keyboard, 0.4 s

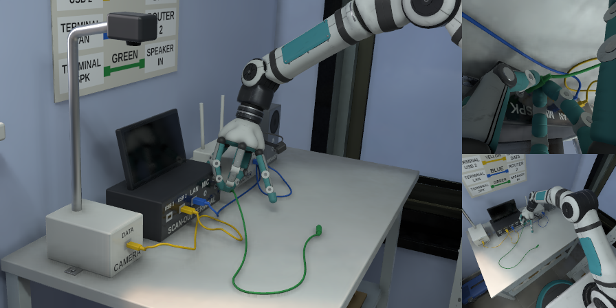R 18 473 1254, -25 92 -32, -50 -40 -77, 7, tips 0 -12 145, 100 -32 140, 7 9 145, -6 9 146, -89 -30 145. Camera 1376, 2 30 95, 100 -5 0

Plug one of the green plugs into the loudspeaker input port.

> a1 w2 k1 q1 j1 x7 thumb 0 -1 1 ring -1 -1 -1
